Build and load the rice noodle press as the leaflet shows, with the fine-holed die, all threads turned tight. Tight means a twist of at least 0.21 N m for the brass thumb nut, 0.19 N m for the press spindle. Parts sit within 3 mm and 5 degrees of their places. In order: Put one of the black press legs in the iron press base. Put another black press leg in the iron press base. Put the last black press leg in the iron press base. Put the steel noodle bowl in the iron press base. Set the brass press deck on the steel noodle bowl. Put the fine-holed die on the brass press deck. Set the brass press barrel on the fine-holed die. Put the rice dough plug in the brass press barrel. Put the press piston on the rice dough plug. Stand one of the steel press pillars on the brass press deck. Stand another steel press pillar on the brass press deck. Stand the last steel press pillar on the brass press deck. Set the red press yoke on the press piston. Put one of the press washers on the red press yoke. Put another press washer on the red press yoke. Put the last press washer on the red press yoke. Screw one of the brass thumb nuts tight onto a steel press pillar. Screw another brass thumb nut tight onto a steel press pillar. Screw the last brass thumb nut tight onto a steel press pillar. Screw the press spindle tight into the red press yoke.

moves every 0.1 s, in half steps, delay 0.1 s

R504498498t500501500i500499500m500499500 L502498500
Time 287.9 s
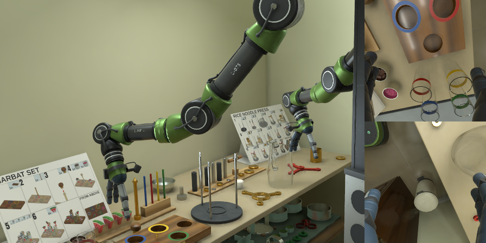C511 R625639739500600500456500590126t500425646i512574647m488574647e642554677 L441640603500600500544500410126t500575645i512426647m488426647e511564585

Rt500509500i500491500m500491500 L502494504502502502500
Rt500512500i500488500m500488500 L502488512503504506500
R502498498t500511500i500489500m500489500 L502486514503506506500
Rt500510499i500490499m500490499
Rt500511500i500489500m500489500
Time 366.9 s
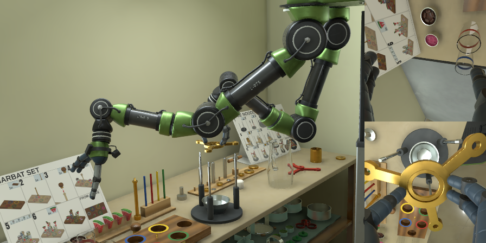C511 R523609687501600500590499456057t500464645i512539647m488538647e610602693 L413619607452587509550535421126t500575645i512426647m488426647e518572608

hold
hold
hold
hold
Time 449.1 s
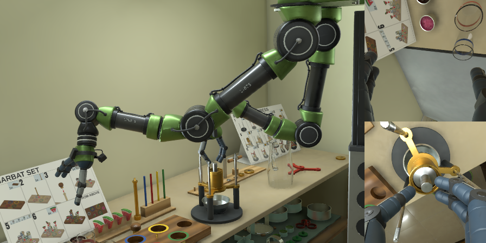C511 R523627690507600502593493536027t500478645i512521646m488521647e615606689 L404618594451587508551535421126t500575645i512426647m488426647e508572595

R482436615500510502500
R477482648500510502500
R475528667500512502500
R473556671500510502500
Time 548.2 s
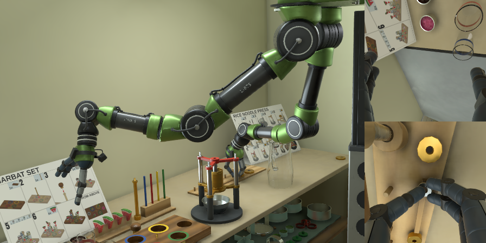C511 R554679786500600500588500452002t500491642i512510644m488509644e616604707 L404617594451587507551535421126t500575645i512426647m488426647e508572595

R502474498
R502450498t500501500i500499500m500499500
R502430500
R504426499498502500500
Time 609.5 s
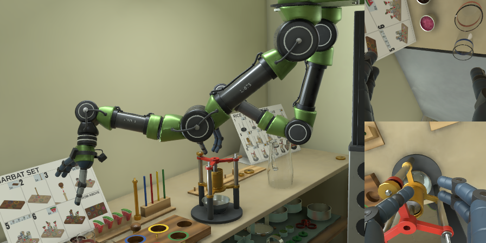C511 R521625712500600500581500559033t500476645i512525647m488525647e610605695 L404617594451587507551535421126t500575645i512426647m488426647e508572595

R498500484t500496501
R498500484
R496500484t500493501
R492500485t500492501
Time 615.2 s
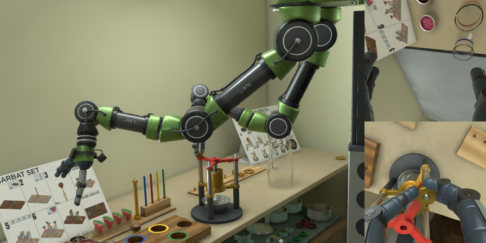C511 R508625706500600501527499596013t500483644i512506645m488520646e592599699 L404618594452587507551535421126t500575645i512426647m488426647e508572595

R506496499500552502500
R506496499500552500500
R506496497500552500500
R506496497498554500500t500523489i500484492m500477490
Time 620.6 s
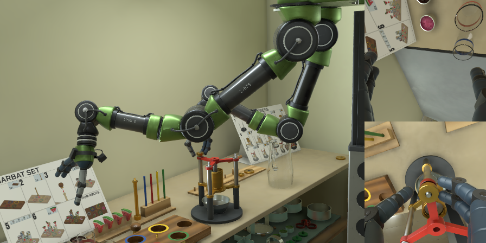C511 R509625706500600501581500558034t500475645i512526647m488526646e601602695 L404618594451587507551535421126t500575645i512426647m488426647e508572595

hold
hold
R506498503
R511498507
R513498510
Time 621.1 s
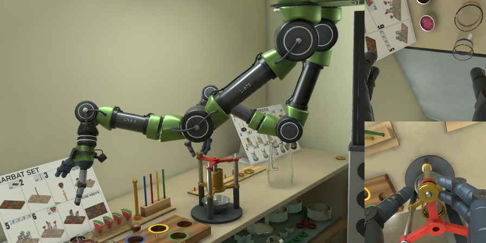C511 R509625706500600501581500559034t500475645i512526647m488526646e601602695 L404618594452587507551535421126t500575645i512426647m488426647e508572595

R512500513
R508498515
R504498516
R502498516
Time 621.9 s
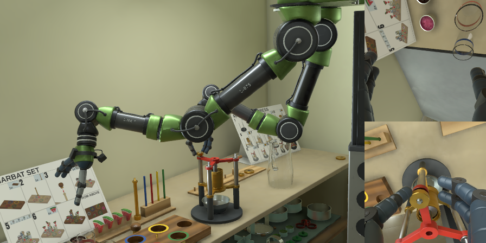C511 R510625710500600500581500559036t500473645i512526647m488526646e601602696 L404618594452587508551535421126t500575645i512426647m488426647e508572595

R506498515
R510498513t500501500
R512500513
R514500512
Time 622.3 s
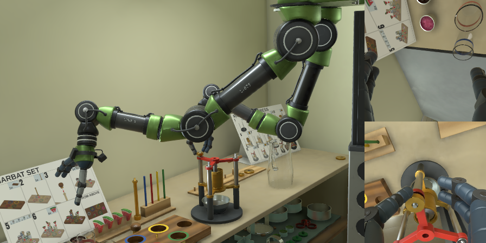C511 R511625712500600500581500559035t500474646i512526647m488526646e601602697 L404618594452587507551535421126t500575645i512426647m488426647e508572595

R514500512
R514498512
R514498512
R513498508
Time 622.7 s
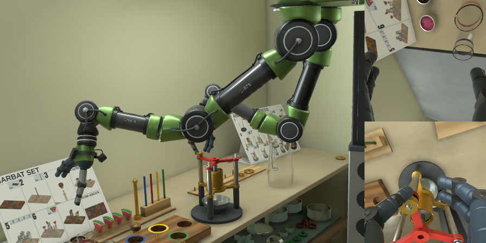C511 R512625714500600500581500559035t500474646i512526647m488526646e602603697 L404617594451587507551535421126t500575645i512426647m488426647e508572595

R515498506
R517498504
R518500502
R518500502
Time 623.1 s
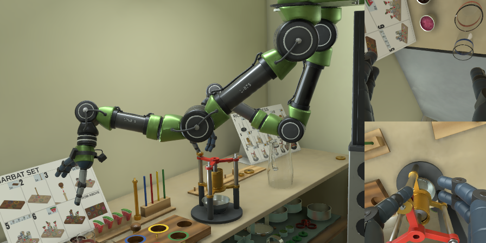C511 R514625715500600501581500559035t500474646i512526647m488526646e603603697 L404618594452587507551535421126t500575645i512426647m488426647e508572595

R518500502
R518498502
R516498498
R515498494
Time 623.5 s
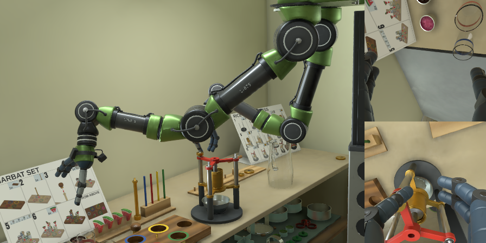C511 R517625716500600501581500559034t500474645i512526647m488526646e606604697 L404617594451587507551535421126t500575645i512426647m488426647e508572595

R515500492
R515500490
R513500490
R513500488t500499500
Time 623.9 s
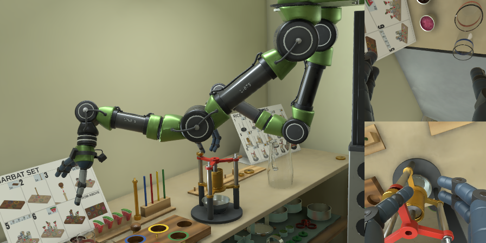C511 R519625714500600501581500558034t500475645i512526647m488526646e607604696 L404618594452587507551535421126t500575645i512426647m488426647e508572595

R513500488500498500500
R510500487
R506500485t500497501
R502500484
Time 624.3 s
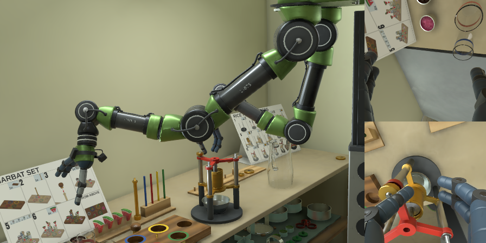C511 R521625713500600501581500559033t500475645i512526647m488526646e609605695 L404617594451587507551535421126t500575645i512426647m488426647e508572595

R500500484
R500500484t500495501
R500500482
R498500482t500493501
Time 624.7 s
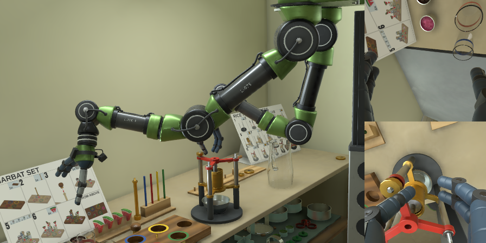C511 R521625710500600501581500559031t500478645i512526647m488526646e610605695 L404617594451587507551535421126t500575645i512426647m488426647e508572595

R494500483t500492501
R490500485
R486500488t500490502
R485500490t500489502
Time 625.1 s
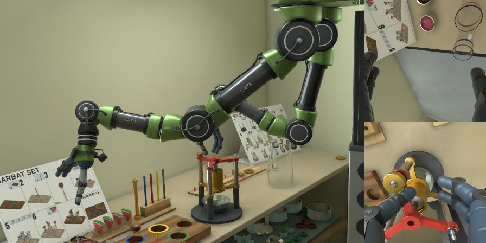C511 R520625708500600500581500559030t500479644i512526647m488526646e610605694 L404617594451587507551535421126t500575645i512426647m488426647e508572595

R500500502t500487503
R503500506t500485503
Rt500485503
Rt500487502
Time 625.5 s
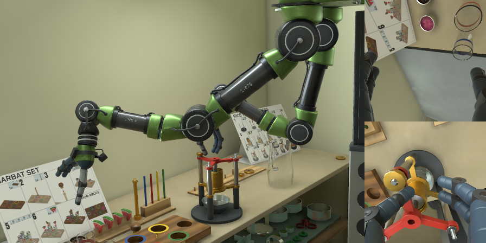C511 R521625708500600500580500560033t500476645i512526647m488526646e610605694 L404617594451587507551535421126t500575645i512426647m488426647e508572595

Rt500487502
hold
R496500502500498500500
R500500502500486500500t500487501
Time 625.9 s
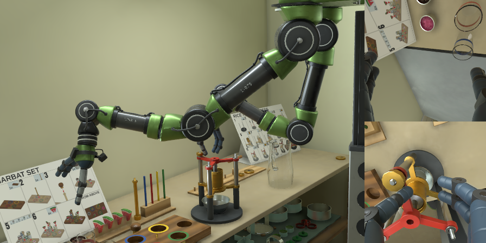C511 R521625708500600500580500560035t500474646i512526647m488526646e610605694 L404617594451587507551535421126t500575645i512426647m488426647e508572595

R498500500500474500500t500488501
R487500492500464500500
R474498485500460500500t500493501
R462498485500456500500t500496501
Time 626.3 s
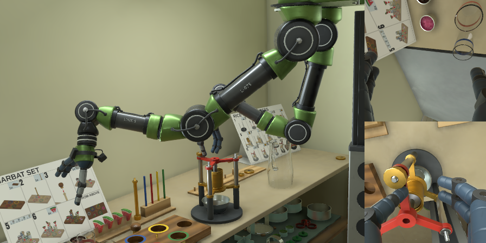C511 R520625707500600500571500571043t500465646i512526647m488526646e609605695 L404617594451587507551535421126t500575645i512426647m488426647e508572595

R456498489500456500500t500504500
R454498500500456500500t500509499
R451498508500458500500t500509499
R450498517500458500500
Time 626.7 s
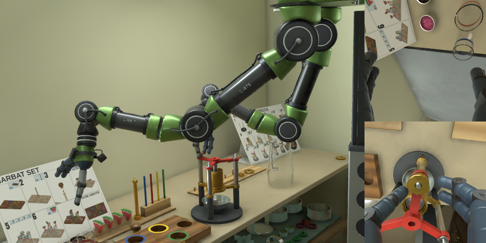C511 R513625706500600500551500586040t500469646i512526647m488526646e600602697 L404618594451587507551535421126t500575645i512426647m488426647e508572595

R460500515500458500500t500503499
R488500502500458500500
R513500488500460500500
R522498485
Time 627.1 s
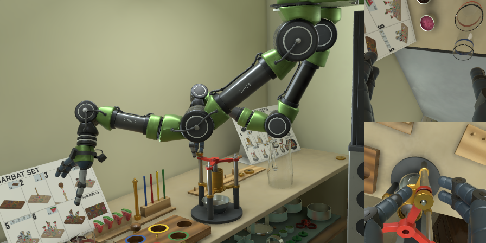C511 R507625707500600500530499596036t500473645i512526647m488526646e591598700 L404618594452587507551535421126t500575645i512426647m488426647e508572595

R517498490500486500500
hold
hold
hold
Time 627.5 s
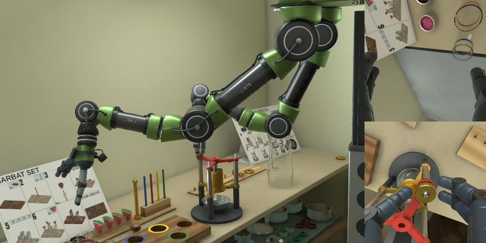C511 R509625705500600501521499598036t500473645i512526647m488526646e591598699 L404617594451587508551535421126t500575645i512426647m488426647e508572595

Rt500505500i500494499m500496500
hold
Ri500494500
Rt500505500i500496500m500496500
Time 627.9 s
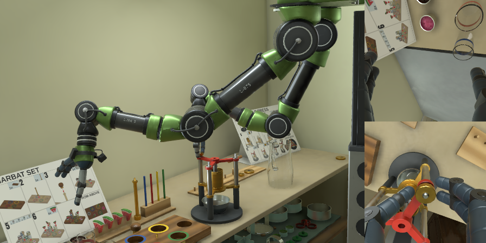C511 R509625706500600501521499598028t500477645i512521646m488522646e591598699 L404618594452587507551535421126t500575645i512426647m488426647e508572595

Rt500505500i500496500m500496500
Rt500502500i500495500
Rt500499500i500495500m500501500
Ri500495500
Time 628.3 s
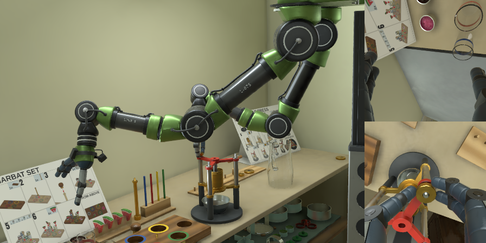C511 R509625705500600501521499598022t500479646i512516646m488520646e591598699 L404618594452587508551535421126t500575645i512426647m488426647e508572595

Ri500498500
Rt500509497i500496498m500495499
Rt500515494i500492496m500489497
Ri500491496
Rt500515495i500490496m500490497
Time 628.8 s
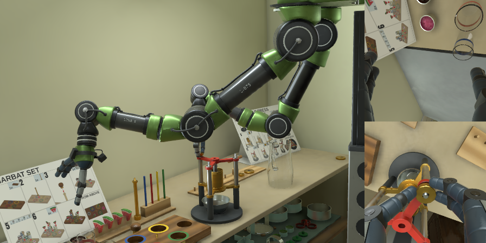C511 R509625705500600501521499598019t500481645i512514646m488519646e591598699 L404618594452587508551535421126t500575645i512426647m488426647e508572595

Rt500517494i500488496m500487496
Rt500519493i500487495m500485495
Rt500519492i500486495
Rt500522490i500484493m500482493
Rt500524488i500483492m500480492
Rt500526487i500482491m500479491
R504496501500512502500
R504496501500528502500i500484493m500478491
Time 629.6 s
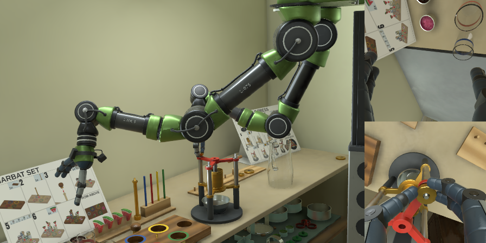C511 R509625705500600501521499598016t500482644i512511645m488519646e591598699 L404618594452587508551535421126t500575645i512426647m488426647e508572595

R504496501498542502500i500485493
R504496501498550500500
R504496501498552500500
R504496499500552500500
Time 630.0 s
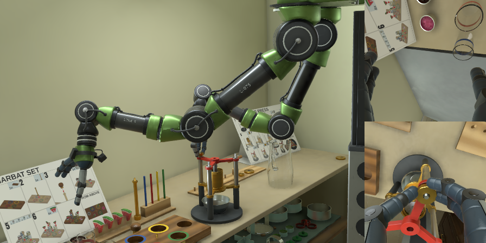C511 R509625706500600500542500591015t500482644i512510645m488519646e594600698 L404618594452587507551535421126t500575645i512426647m488426647e508572595

R504496499500552502500
R504496499500552502500
R504496499500554502500
R504496498500554502500
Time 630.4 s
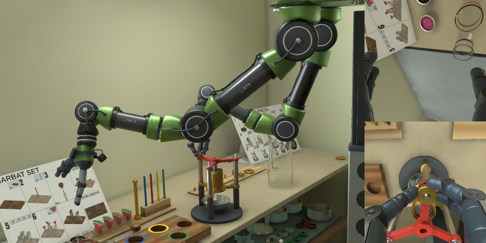C511 R509625706500600501566499575015t500483644i512511645m488519646e598601697 L404618594452587507551535421126t500575645i512426647m488426647e508572595

R502496498500554502500
R502496498500552502500
R501496496498546502500t500524488m500476490
R501496496498536502500
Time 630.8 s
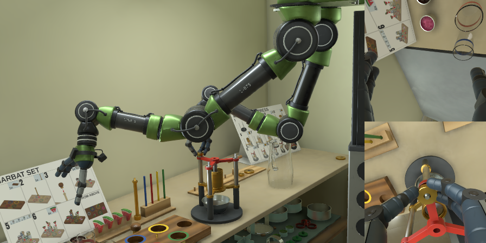C511 R509625706500600501585499553015t500483644i512511645m488520646e601602695 L404617594451587507551535421126t500575645i512426647m488426647e508572595

R501496496498526502500
R501496496500520500500
R501496496500518500500
R501496494500518500500
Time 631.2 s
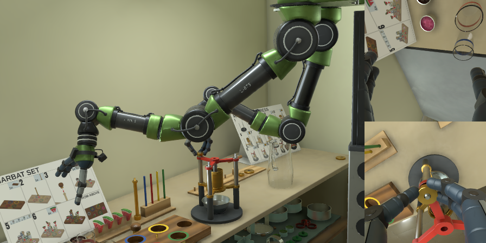C511 R509625707500600500592499540015t500484644i512511645m488521646e603603694 L404617594451587507551535421126t500575645i512426647m488426647e508572595

R501496494500520502500
R501496494500520502500t500522489i500486494m500474489
R501496494500520502500
R501496494498518502500
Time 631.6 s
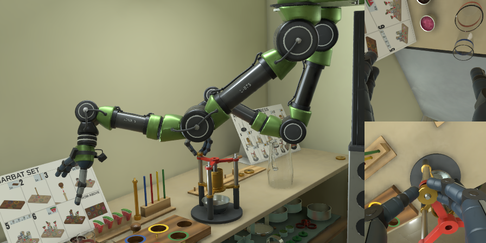C511 R509625707500600501595499530015t500484644i512511645m488521646e603603694 L404617594451587507551535421126t500575645i512426647m488426647e508572595

R501496494498518502500
R499496494498518502500
R499496494500520500500
R502498498500500500500
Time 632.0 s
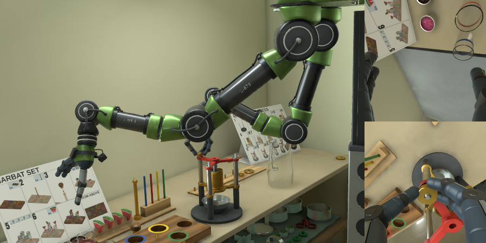C511 R509625707500600500598500521015t500484644i512511645m488521646e604603693 L404617594451587507551535421126t500575645i512426647m488426647e508572595

hold
hold
hold
hold
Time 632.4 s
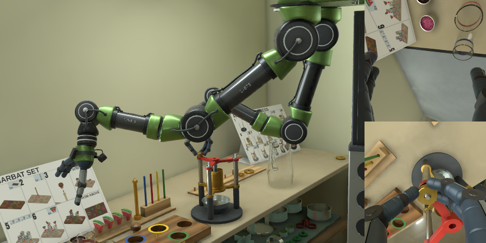C511 R509625707501600501597499523015t500484644i512510645m488521646e604603693 L404618594451587507551535421126t500575645i512426647m488426647e508572595

R502498500500500500500
hold
hold
hold
Rt500522490m500473488
R502498500500500500500
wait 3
Rt500515494i500492497m500482493
Rt500503499i500498499m500495499
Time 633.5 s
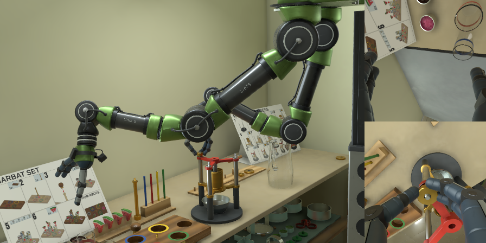C511 R509625707501600501597498523016t500483644i512510645m488521646e603603694 L404617594451587507551535421126t500575645i512426647m488426647e508572595

Rt500499500i500501500m500501500
Rt500498500i500502500m500502500
Rt500497500i500503500m500503500
R504500499t500495500i500507500m500505500
Rt500494501i500514501m500505500
Ri500516501m500503500
Rt500497501i500512501m500499500
